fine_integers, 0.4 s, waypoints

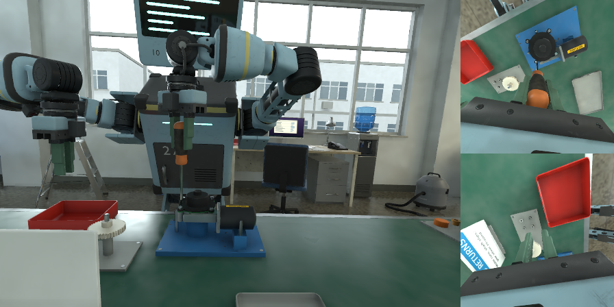R 442 -250 187, 0 0 -100, -100 2 0, 19. L 442 22 255, 0 0 -100, 59 81 0, 29. Base. Camera 995 107 318, -99 6 -15, 5 100 4
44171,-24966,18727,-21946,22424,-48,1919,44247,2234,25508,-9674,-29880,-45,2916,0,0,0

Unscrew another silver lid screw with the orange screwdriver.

44147,-24994,18747,-21941,22422,-49,1919,44247,2137,25441,-21622,-22696,-27,45,14,-22,-1
